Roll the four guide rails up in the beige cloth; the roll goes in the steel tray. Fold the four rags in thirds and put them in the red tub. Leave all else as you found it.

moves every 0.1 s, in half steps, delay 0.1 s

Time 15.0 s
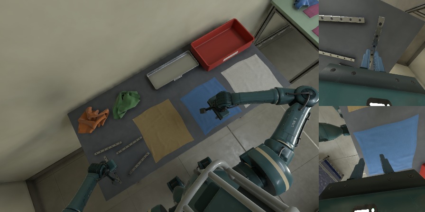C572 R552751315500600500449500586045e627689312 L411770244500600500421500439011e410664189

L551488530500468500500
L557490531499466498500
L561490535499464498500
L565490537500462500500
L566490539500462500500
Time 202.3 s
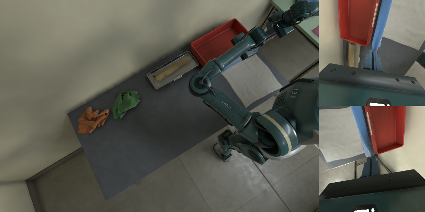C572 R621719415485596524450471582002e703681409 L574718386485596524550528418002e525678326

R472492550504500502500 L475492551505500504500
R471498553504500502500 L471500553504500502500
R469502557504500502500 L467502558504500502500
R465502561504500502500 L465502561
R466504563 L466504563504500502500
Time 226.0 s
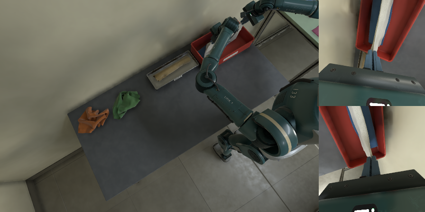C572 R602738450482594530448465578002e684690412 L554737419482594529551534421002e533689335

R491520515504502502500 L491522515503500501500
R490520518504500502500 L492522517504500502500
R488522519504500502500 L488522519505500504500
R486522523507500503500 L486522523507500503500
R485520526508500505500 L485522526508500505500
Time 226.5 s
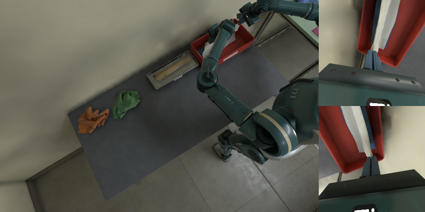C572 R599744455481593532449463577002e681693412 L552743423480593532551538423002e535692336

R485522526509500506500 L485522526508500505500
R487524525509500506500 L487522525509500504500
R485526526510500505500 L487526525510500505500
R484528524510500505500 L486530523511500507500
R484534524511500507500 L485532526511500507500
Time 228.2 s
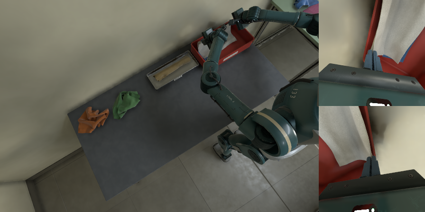C572 R591759467471583548454444569002e675702410 L544757436471583548546556431002e540701338

R507516489497502499500 L505516492497502499500
R508518486497502499500 L504518491
R509520485496500498500 L505520490497500499500
R511520484496500498500 L507520489497500499500
R511520484494502499500 L508520486494502499500
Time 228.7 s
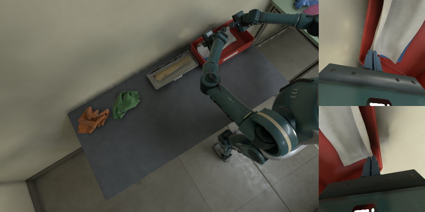C572 R593762464472584546454446570002e677704410 L545761434472584547546554430002e540703338

R509520485494502499500 L508518486494502499500
R508518483494500499500 L509518485495500496500
R510520482495500496500 L510520482495500496500
R511520484495500496500 L510518482493500497500
R510518482493500497500 L512518481493500497500
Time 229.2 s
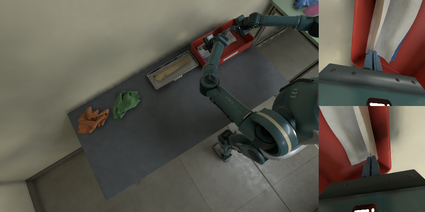C572 R596768460474587543454450573002e679705410 L547766430474587543547550427002e540705337

R512518481491502496500 L513520480492502495500
R513518480490502495500 L512520478491502496500
R512520478490500495500 L512518478490500495500
R512518478491500494500 L512518478490500495500
R511516484492500495500 L510514482491500496500
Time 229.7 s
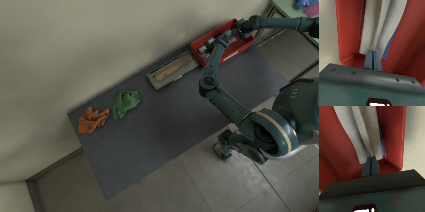C572 R599773455478591536452458577002e680707410 L551771425478591536548542423002e539707336

R507510489493500497500 L507510489493500497500
L504506495
R501502497
hold
hold
hold
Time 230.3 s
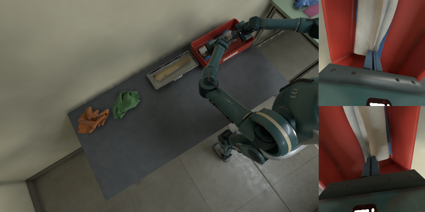C572 R601775452481593532451463579002e680708409 L552774422480593532549538421002e539708336

R502500496500502500500 L502500496499502498500
R504500495497502499500 L503500493
R505500492 L504502491497502499500
R505500492499500498510 L504502491497500499510
R505500492499500498507 L505500492497500499507
R505500492500500500508 L505500492500500500512
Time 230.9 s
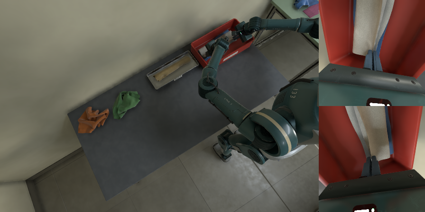C572 R602775450481593531452464580008e681707409 L553774421481593531548536420004e538708335

R503500493 L504498495
R503500493500500500515 L503498493500500500512
R506498494 L505498492
R506498491497500499507 L506498491499500498507
R506496491 L506496491497500499500
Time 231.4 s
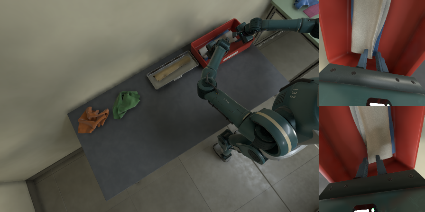C572 R603775449481593531452464580023e683707409 L554774419481593531548536420023e537707334

R505494490497500499500 L505494490497500499500
R507488489496500498500 L506490487496500498500
R508482486496500498504 L508482486496500498504
R507474489496500498500 L507474489496500498500
R507468489495500496500 L506468491496500498500
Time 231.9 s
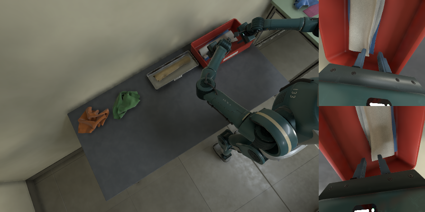C572 R604773446482594528451467581034e685706410 L556772416483594529549533419034e536706333

R505460492495500496500 L503462493493500497500
R501456494493500497500 L503456493492500495500
R502452496492500495500 L501450497492500495500
R502446496492500495500 L501446497492500495500
R501444497492500495500 L501446497492500495500
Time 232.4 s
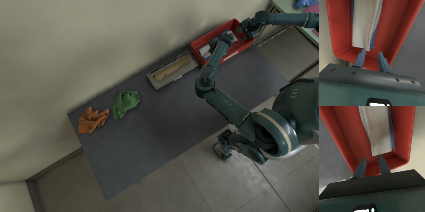C572 R606762444486596523450473582034e685701411 L557761414486596523550527418034e534701333

R501448497492500495500 L502450499493500497500
R501462497495500496500 L500462500494500499500
R502474499496500498500 L502474499496500498500
R500488500 L502486499
hold
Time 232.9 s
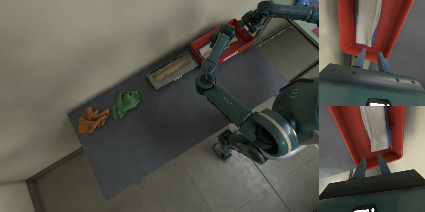C572 R606750443489598518450479584034e684696412 L558749414489598518550521416034e534695335

hold
hold
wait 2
B500501500
B500503500
B500506500
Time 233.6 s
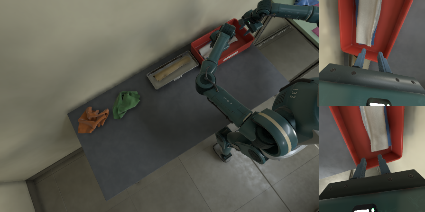C572 R606750443489598518450479584034e684696412 L558749413489598518550521416034e534695335

B500509500
B500512500
B500514500
B500516500
B500519500
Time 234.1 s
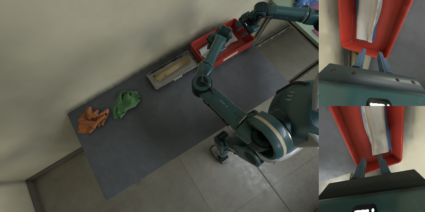C572 R601750440489598518450479584034e679696409 L553749410489598518550521416034e530695332

B500521500
B500523500
B500525500
B500527500
B500529500
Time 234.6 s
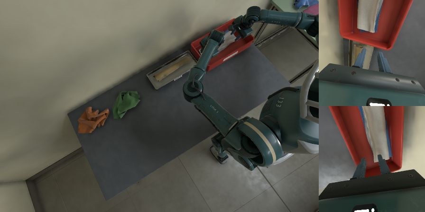C572 R591750434489598518450479584034e670696403 L542749404489598518550521416034e520695326

B500531500
B500533501
B500534501
B500535500
B500536500
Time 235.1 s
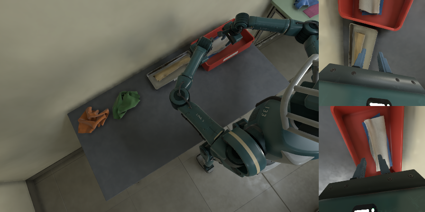C572 R576750425489598518450479584034e655696395 L527749395489598518550521416034e506695317

B500538500
B501539500
B501540500
R501500502 B500540500
B500541500
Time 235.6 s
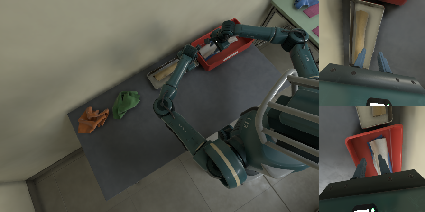C572 R558750415489598518450479584034e638696385 L510749385489598518550521416034e488695307

B500541500
B500541500
B500542500
B500542501
B500541501
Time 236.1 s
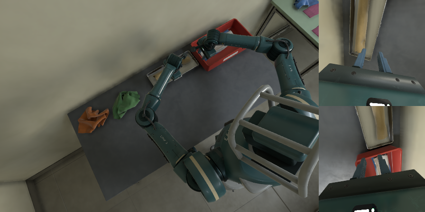C572 R539750404489598518450479584034e619696373 L491749374489598518550521416034e469695296

B500540500
B500539500
B500539500
B500538500
B500537500
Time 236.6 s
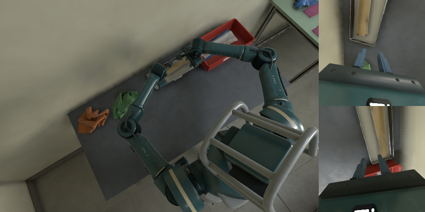C572 R521750393489598518449479584034e601696363 L473749363489598518551521416034e451695285

B500536500
B500534500
B500533500
B500531500
B500529500
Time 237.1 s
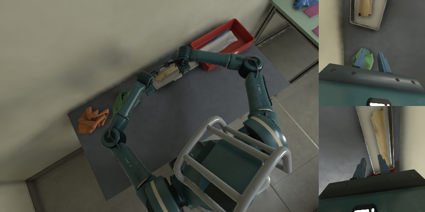C572 R505750383489598518449479584034e585696353 L457749353489598518551521416034e435695275

B500528500
B500526501
B500523501
B500521500
B501519500
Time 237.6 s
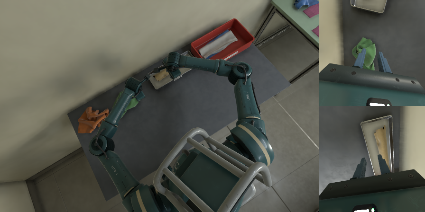C572 R493750376489598518449479584034e572696346 L445749346489598518551521416034e423695268

B501517500
B500514500
B500511500
B500509500
B500507500
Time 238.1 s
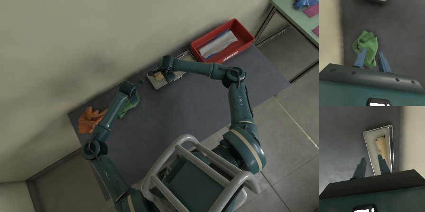C572 R487750372489598518449479584034e565696341 L438749342489598518551521416034e416695264

hold
hold
hold
hold
hold
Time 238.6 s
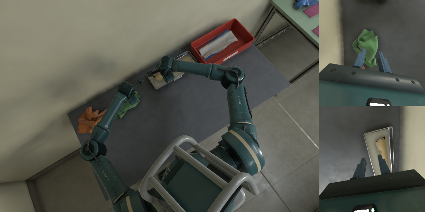C572 R486750372489598518449479584034e563696340 L438749342489598518551521416034e414695263

hold
hold
R496502498497504502500 L498502501501504502500
R492502495492510502500 L495504503501510502500
R490504495489514502500 L492506502504514502500
R486504492488516503500 L490506504504516502500
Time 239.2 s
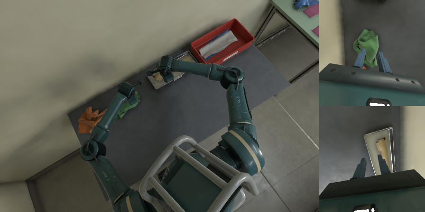C572 R485750371489598516452481586034e563696340 L437749342489598519548522415034e414695262

R483506492485518507500 L490508504505520504500
R482506490484522508497 L490508506505524504500
R480506491483524506500 L488508507508526505500
R478506490480524505500 L485508507508528505500
R477508489478526506500 L485510507506530506500
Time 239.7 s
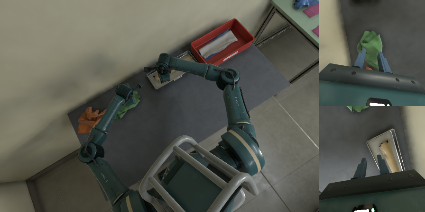C572 R481752369486599504470491595031e558698340 L434751343490596526530528409034e411696260

R477510489479528508500 L485512507506530506497
R475510490479528508500 L484512508509532506500
R474508488479528508500 L485512507509534506500
R471510487476530507500 L484514508509534506500
R472510489476530507500 L484514508509534506500
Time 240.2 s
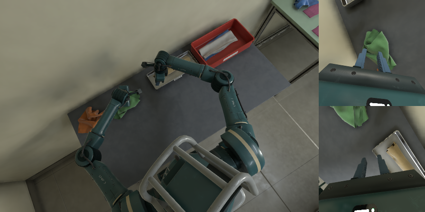C572 R474754366478597489494510599031e553701339 L430754345493594534501535406031e408698256

R472510489479528508500 L484512508509536506500
R474510488479528508500 L484512508509536506500
R475510490479528508500 L485512509509536506500
R473510491479526508500 L484514508507536507500
R474510492481526507500 L485512507507536507500
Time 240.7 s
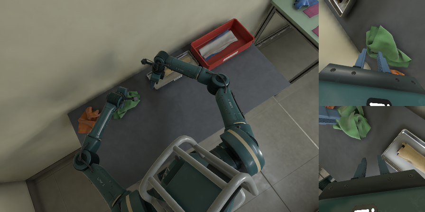C572 R467757363467592477519530593031e550705338 L426757347501591543468541414031e405700252

R476512491481524507500 L485512507509534506500
R473514491481526507500 L485512507509534506500
R470516490481526507500 L485512507508532505500
R469518491479528508500 L487510506508530505500
R470520490476528507500 L488510503506528506500
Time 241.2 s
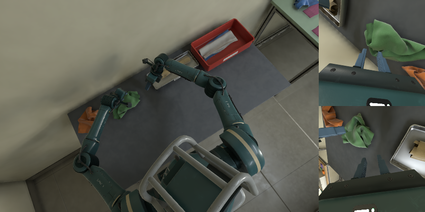C572 R460760360455584471537548580031e547710336 L422761349510588547441543432031e404703250

R470520490478528506500 L489510505506526506500
R469520491479528508500 L489510505506524506500
R470520493481526507500 L490508504505522504500
R474520492483524506500 L492506502505520504500
R477518493484520505500 L495506503504516502500
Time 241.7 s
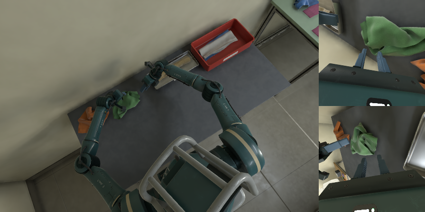C572 R452765358442575468551564557031e545716333 L419763350517586549425543450031e404706249

R481514495487516506500 L495506503502512503500
R486510497490512504500 L497504502501508502500
R492506498494508501500 L497502499501506502500
R496502500498504501500
hold
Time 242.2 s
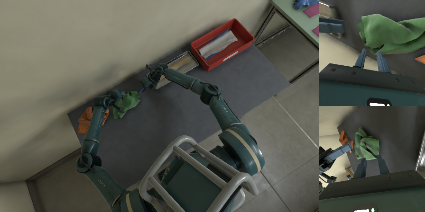C572 R447769357435569469556571543031e543720331 L418764351520585549419543459031e405707250

hold
hold
R499510498500500500494
R496522498500500500490
R492532498
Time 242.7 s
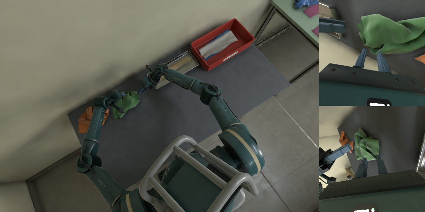C572 R447770357435569469556572542022e543720331 L418764350520585549419542459031e405707250

R490534499
R489528497
R491522496
R491516496
R488516496500500500497
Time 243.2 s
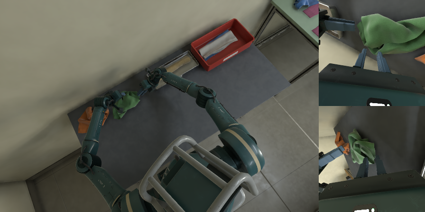C572 R445778356435569469556572542021e538722328 L418764350520585549419542459031e405707250

R487512494
R487510494
R491508496
R494504499
R496502498
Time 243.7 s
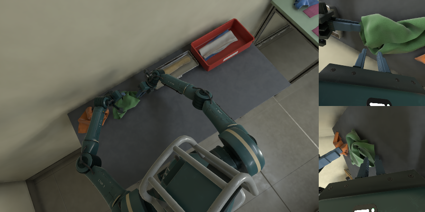C572 R442780355435569469555572542018e533722326 L418764350520585549419542459031e405707250

hold
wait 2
R496502498500500500497
R495500496500500500493
R493498497
R496498498
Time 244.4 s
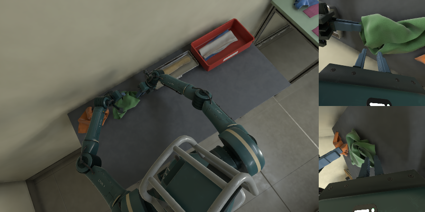C572 R441780354435569469556571542011e533722325 L418764350520585549419542459031e405707250

R496496498
R499498498500500500496
R497498499
R497498499500500500497
hold
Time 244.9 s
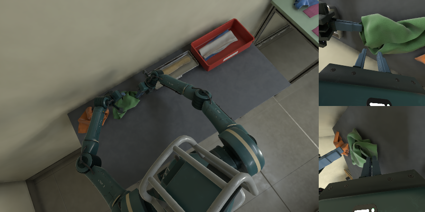C572 R440780354435569469556571542005e532722325 L418764350520585549419543459031e405707250

R500500500500500500505
hold
hold
R500500500500500500495
hold
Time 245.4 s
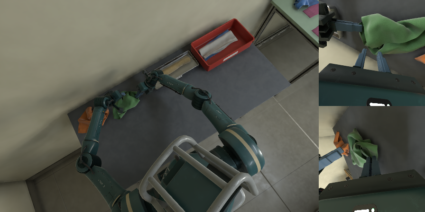C572 R440780354435569469556572542004e532722325 L418764350520585549419543459031e405707250

hold
hold
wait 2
R504494500 L496494498500496496500
R510488501 L493486493498492492500
R518484503 L491478485494488487500
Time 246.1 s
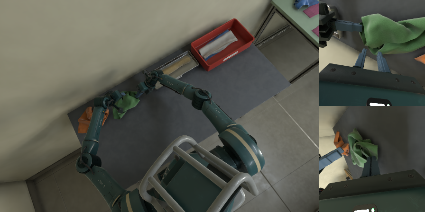C572 R440779354435569469555572542002e533722326 L417764350521585549420543458031e405707249

R523478502 L490474480493486485500
R524474501 L489472479494484483500
R524470501501498502500 L489468474492482479500
R528468499504496502500 L490466473491482477500
R534464498507492503500 L491466470489482479500
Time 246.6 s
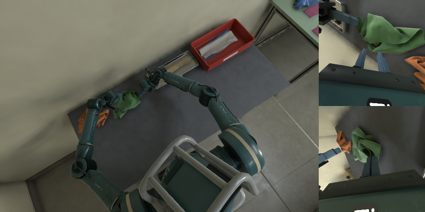C572 R446773354435569469555571543002e543722329 L415757345527584547434552446031e401705244

R537458496509488504500 L492468472488480477500
R538454493511484507500 L495468473490480476500
R541450491514480508500 L497470469490482476500
R543450490514478508500 L499470468490482476500
R542444488517478508500 L503468463488482477500
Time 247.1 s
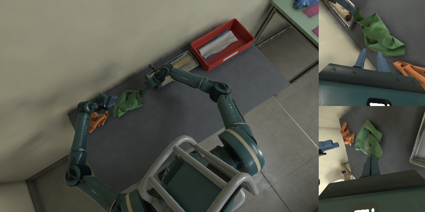C572 R455762353435569468546569556002e556719333 L413748337536582545456558431031e396702238

R542444484517478508500 L505466459487480475500
R539442483517478508500 L506464456486480473500
R535442481517478508500 L508466455487480471500
R533438477517478508500 L511470453487482471500
R533432473518476510500 L513470452486482473500
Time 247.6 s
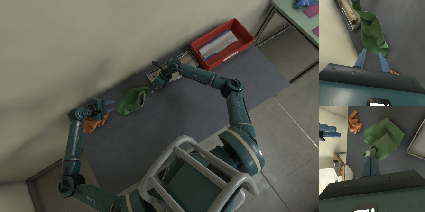C572 R466747349436569466529562573002e569714336 L415739326547577544484556419031e392701228

R533426470519476512500 L516472453486482473500
R534422467519474512500 L516476457486482473500
R533416466519474512500 L517482459486484473500
R532416464521474511500 L519488462489486474500
R532420464521474511500 L521492466487486475500
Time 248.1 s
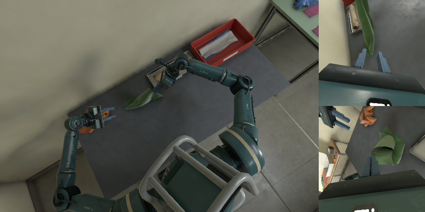C572 R475727341437569465505549587002e578708336 L419733314558569543510546412031e389700216

R530422465519474512500 L525494468487486475500
R526428470519474512500 L528496469487488475500
R523434472518476510500 L531496467486488473500
R520442476518478510500 L531496467486488473500
R517446478518478510500 L534496467486488473500
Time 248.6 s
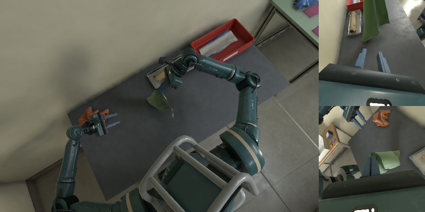C572 R482707332438569463480532593002e582701337 L426731306567560544531531410031e388701207

R515446479518478510500 L535496469487488475500e500498469
R515446479520478509500 L533496473487488475500e500494469
R516450481520478509500 L531496474488488477500
R513454483518480510500 L529496478489490479500
R512460485515482509500 L525496480491492482500
